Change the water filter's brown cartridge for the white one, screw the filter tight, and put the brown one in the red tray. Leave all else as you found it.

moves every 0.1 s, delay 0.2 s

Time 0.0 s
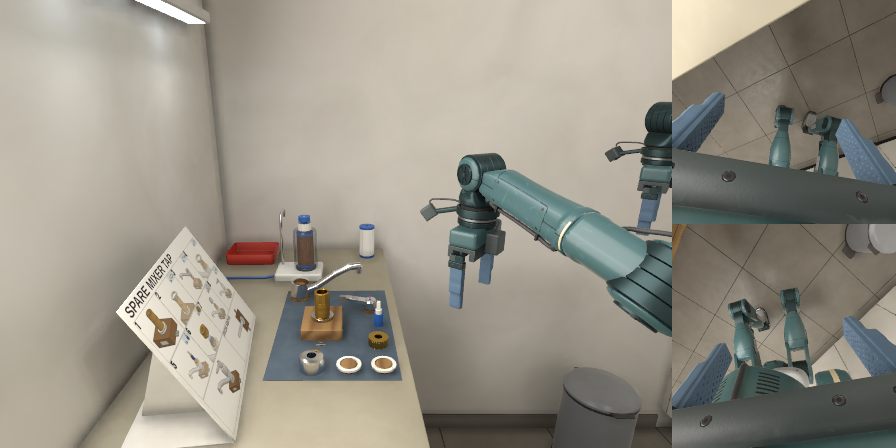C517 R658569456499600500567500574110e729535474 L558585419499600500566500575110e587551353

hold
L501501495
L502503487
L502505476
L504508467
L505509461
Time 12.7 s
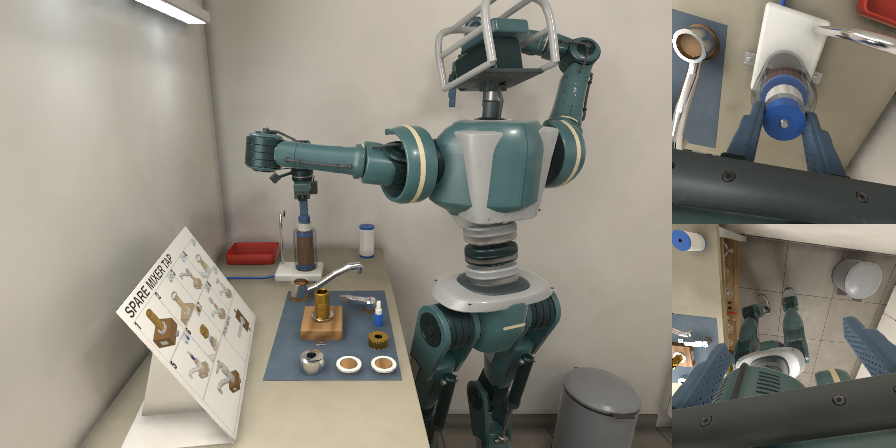C517 R602511587500600500595500531110e672478566 L473594565500600501479499598037e458530491

L499500499498446500500e500497501
L499500499498446500500
L500500498498446500500
L500500498498446500500
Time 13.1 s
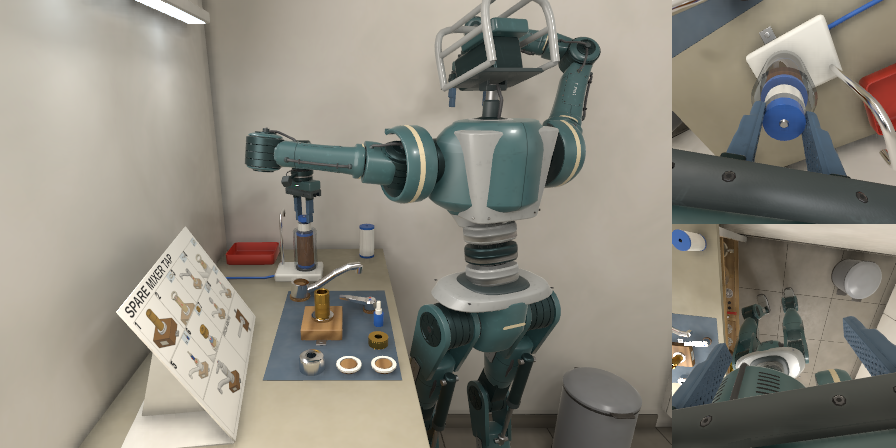C517 R602511587500600500595500531110e672478566 L473594565500600501413499550037e458530492

L500500498498446500500e500497500
L500500498499447500500
L500500498499446499500
L500500498499446499500
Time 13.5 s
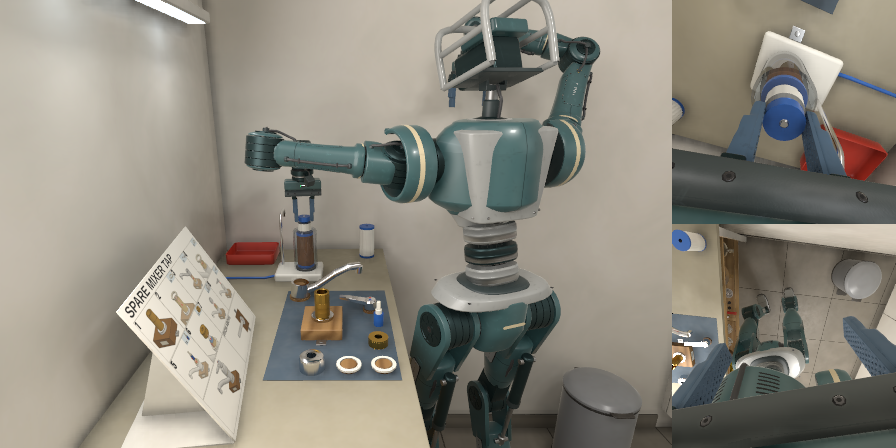C517 R602511587500600500595500531110e672478566 L473594565499600501404500471037e458530492

L501500498499446500500
L501500498499446499500
L501500498499446499500
L501500499499446500500
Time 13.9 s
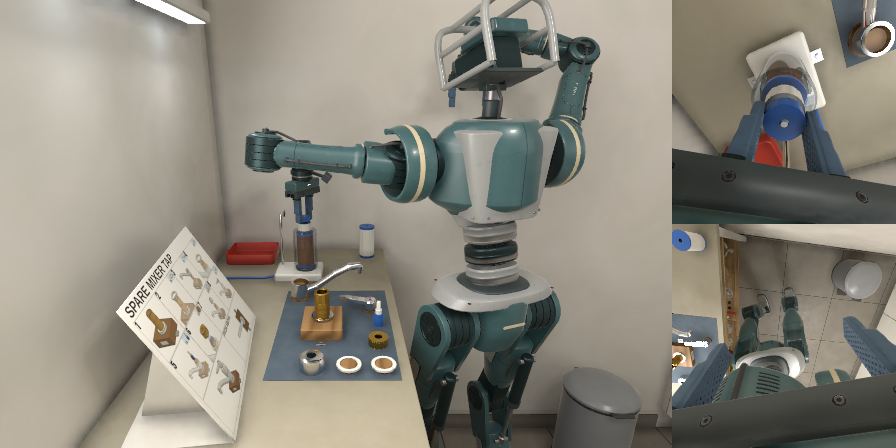C517 R602511587500600500595500531110e672478566 L473594565500600501457501410037e458531492

L501500499499446500500
L501500499499447500500e500498500
L501500499499447500500
L501500499499446499500
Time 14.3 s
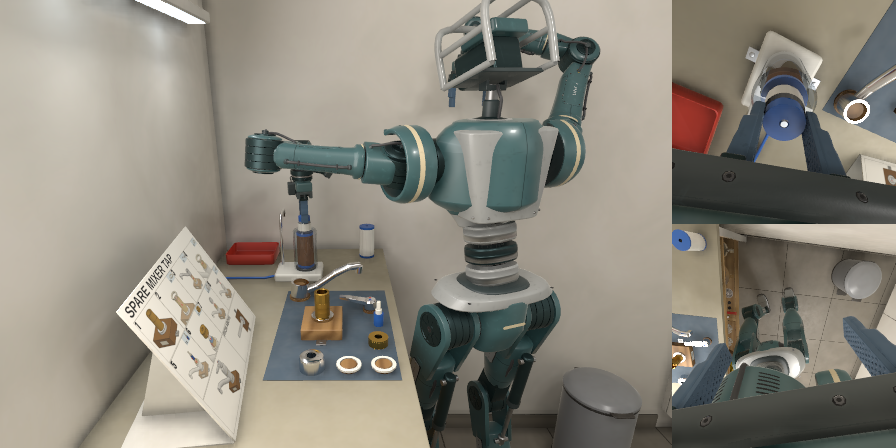C517 R602511587500600500595500531110e672478566 L473594565500600501537501407037e458531491

L501500499499450499500
L501500500499469499500
L501500500499489499500
hold
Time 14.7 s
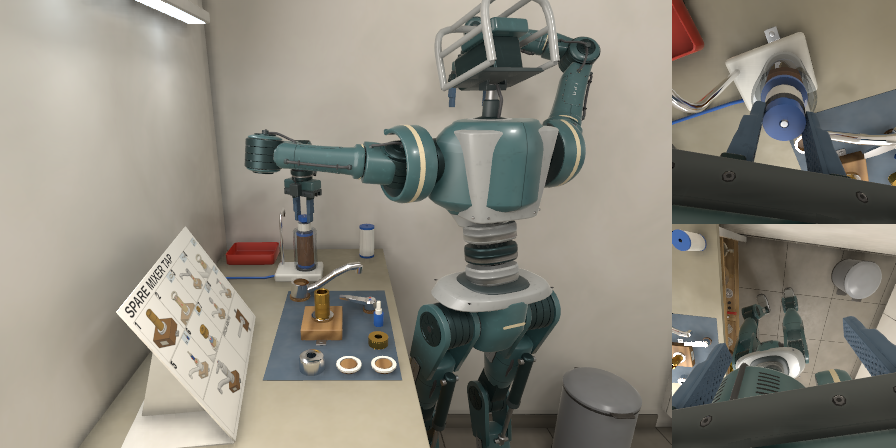C517 R602511587500600500595500531110e672478566 L473594565499600501587501450037e458531491

hold
L501500500499522499510e500497501
L501500500499544499500
L500500500499550499500
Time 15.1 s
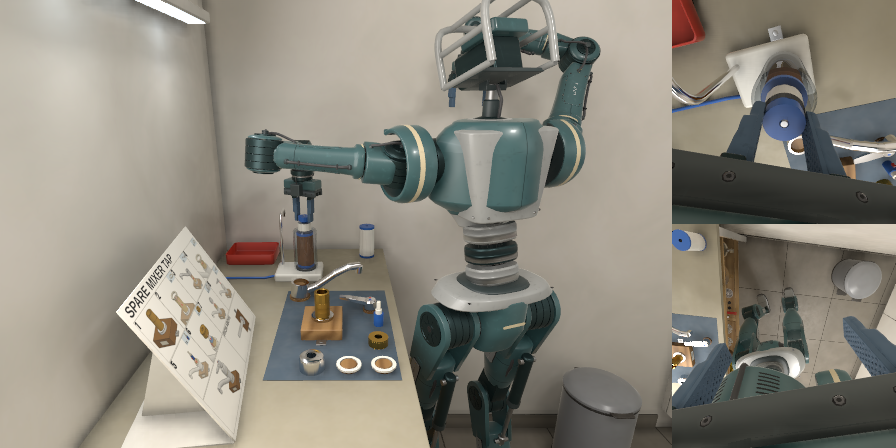C517 R602511587500600500595500531110e672477566 L473594565499600501581501441038e458531491

L499500500500550499500
L500500500500551499500e500499499
L500500500500551500500
L500499500501551500500
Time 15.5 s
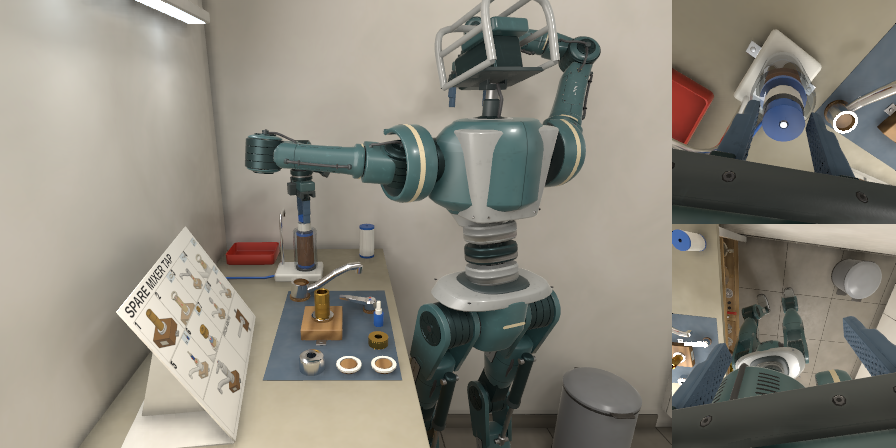C517 R602511587500600500595500531110e672478566 L473594565500600500506500400047e458531492

L500500500501551500500e500499498
L500500500500550500500
L500500500500551499500
L500500500500551499500
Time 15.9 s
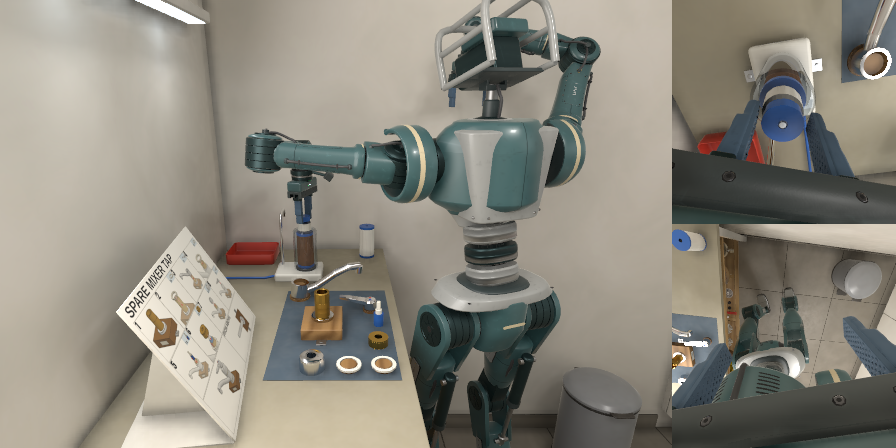C517 R602511587500600500595500531110e672478566 L473594565500600500435500424047e458531492

L500500500501551500500
L500500500501551500500e500499499
L500500500500551500500
L500500500500551499500
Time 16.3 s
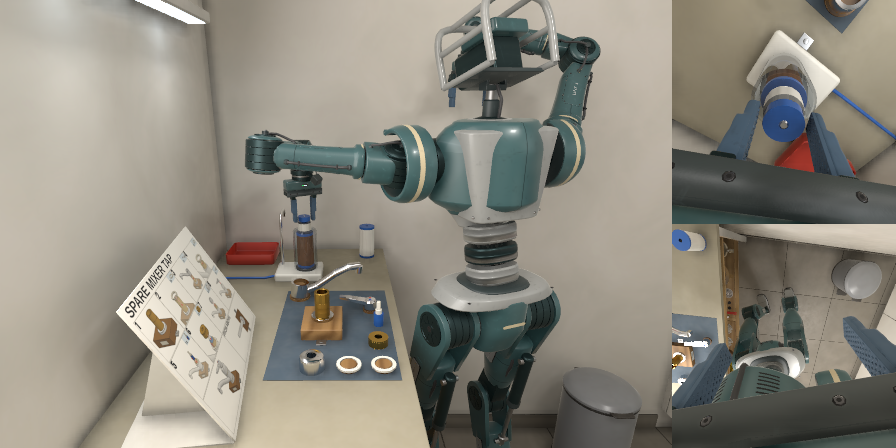C517 R602511587500600500595500531110e672477566 L473594565500600500402500483047e458531492

L500500500500551499500
L500500500501550500500e500499498
L500500500501550500500
L500500500500551499500
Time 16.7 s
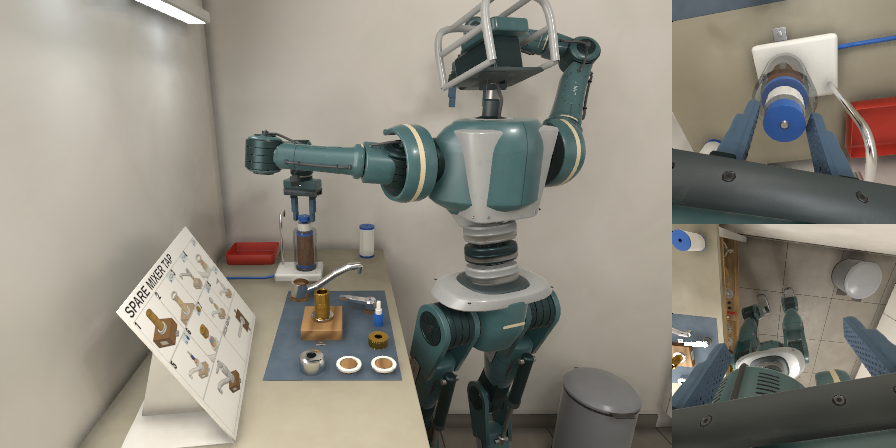C517 R602511587500600500595500531110e672477566 L473594565500600500418500557047e458531492

L500500500500551499500
L500500500500551500500e500499499
L500500500501551500500
L500500500500550500500
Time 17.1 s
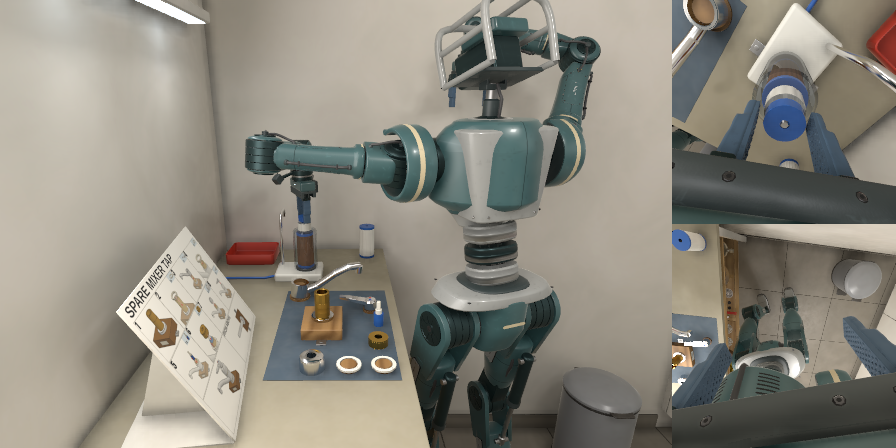C517 R602511587500600500595500531110e672478566 L473594565500600500482500598047e458532492

L500500500500550500500
L500500500500551499500e500498499
L500500500500551499500
L500500500500551500500
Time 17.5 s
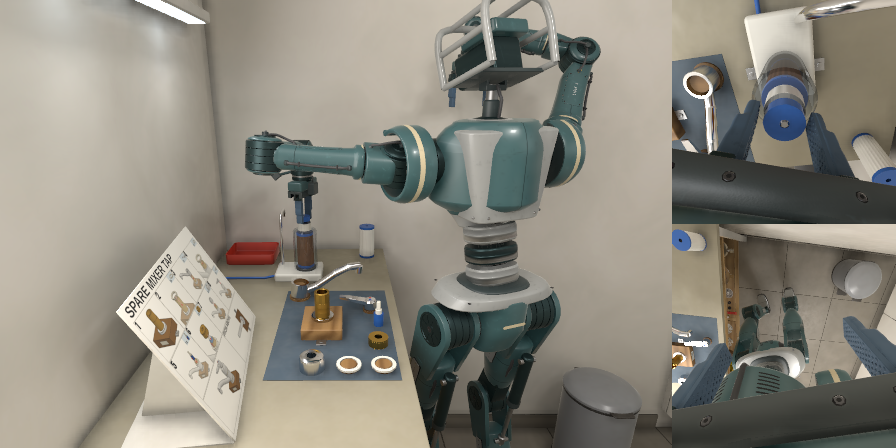C517 R602511587500600500595500531110e672478566 L473594565500600500564500577047e458532492

L500500500501550500500
L500500500500550499500
L500500500500547499500e500498500
L500500500500530500500
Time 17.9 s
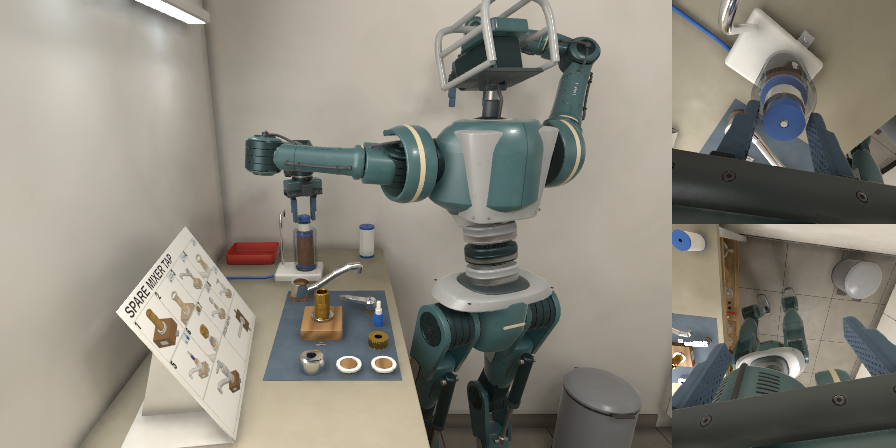C517 R602511587500600500595500531110e672478566 L473594565500600500598500520047e458532492

hold
hold
L500500500500500500460
L500500500500500500460
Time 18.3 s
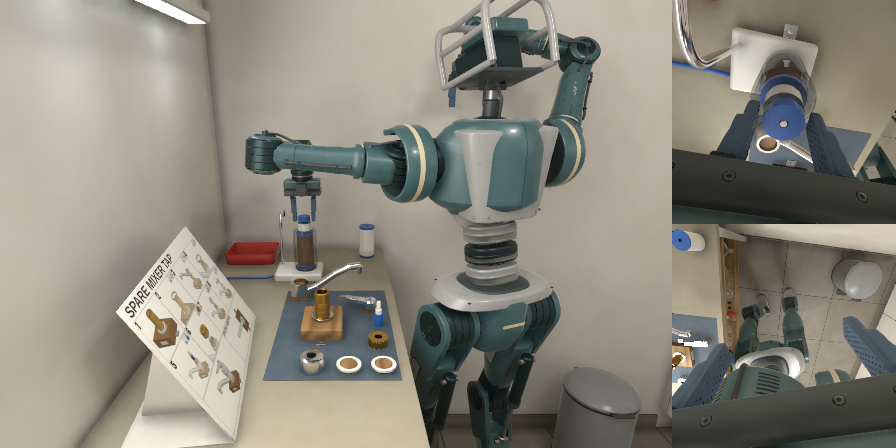C517 R602511587500600500595500531110e672477566 L473594565500600500600500494047e458532492

L500500500500500500460
L500500500500500500462
L500500500500496500500
L500500500500477500500
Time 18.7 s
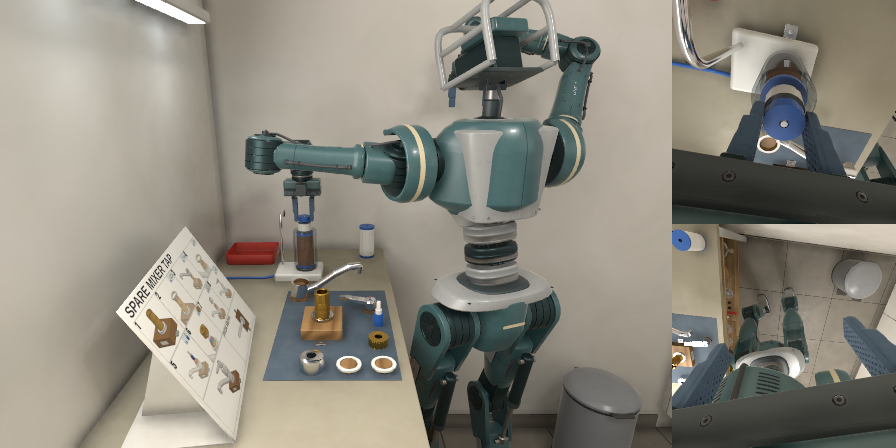C517 R602511587500600500595500531110e672478566 L473594565500600500600500493037e458532492

L500500500500456500500
L500500500500447500500
L500500500500445501500e500498499
L500500500499446501500
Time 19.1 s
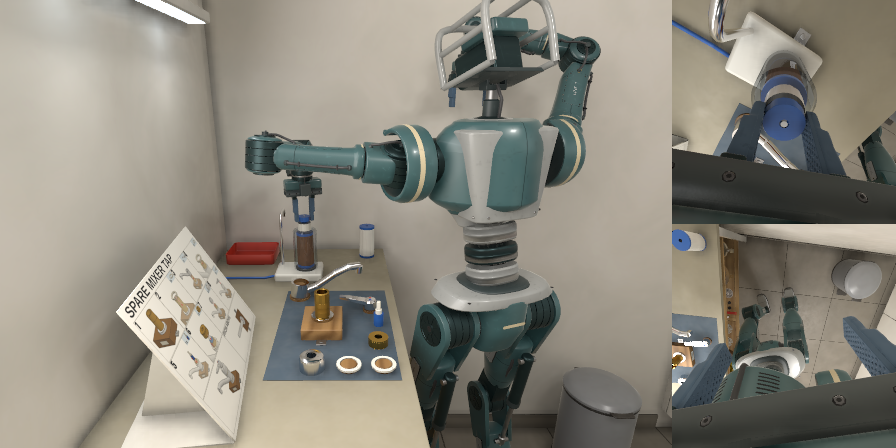C517 R602511587500600500595500531110e672478566 L473594565500600500588500547037e458532492

L500500500499446501500
L500500499499445501500
L499500499499445501500e501497502
L499500499499446500500
